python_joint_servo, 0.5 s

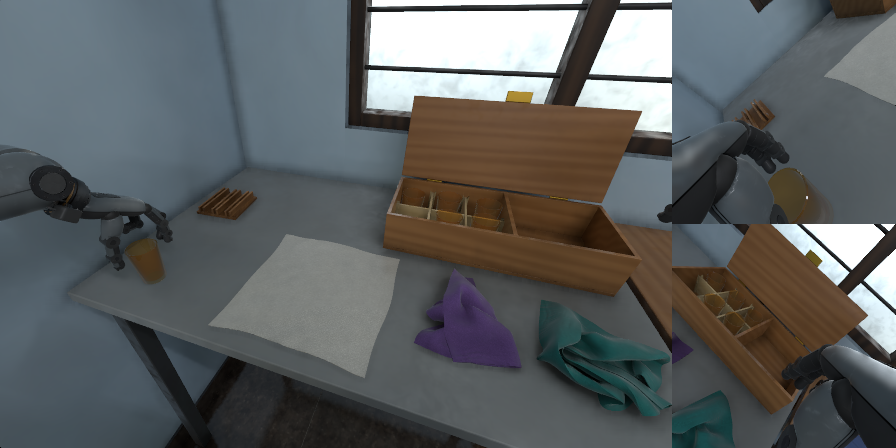R joints 74 103 -51 99 -75 72 -171, 529 -320 227, -1 0 -100, 99 17 -1, 96, tips 17 -13 122, 29 106 123, 6 107 125, -18 107 121. L joints 88 130 -94 120 108 -46 -4, 450 514 78, 0 0 -100, -99 13 0, 77, tips 16 0 124, 28 -93 125, 6 -94 125, -13 -40 66. Torso joints 445. Base. Head 17 34. Camera 135 26 438, 79 24 -56, 30 -96 0
right.servo_j([1.286, 1.803, -0.887, 1.723, -1.316, 1.255, -2.980])
right.gripper.move(0.096)
right.move_thumb(0.017, -0.013, 0.122)
right.move_index(0.029, 0.106, 0.123)
right.move_middle(0.006, 0.107, 0.125)
right.move_ring(-0.018, 0.107, 0.121)
left.servo_j([1.530, 2.275, -1.634, 2.089, 1.876, -0.805, -0.070])
left.gripper.move(0.077)
left.move_thumb(0.016, 0.000, 0.124)
left.move_index(0.028, -0.093, 0.125)
left.move_middle(0.006, -0.094, 0.125)
left.move_ring(-0.013, -0.040, 0.066)
torso.move(0.445)
base.move(0.000, 0.000, 0.000)
head.move(0.301, 0.600)

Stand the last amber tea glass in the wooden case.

left.gripper.move(0.061)
left.move_thumb(0.017, -0.007, 0.124)
left.move_index(0.028, -0.087, 0.125)
left.move_middle(0.006, -0.083, 0.125)
left.move_ring(-0.013, -0.041, 0.066)
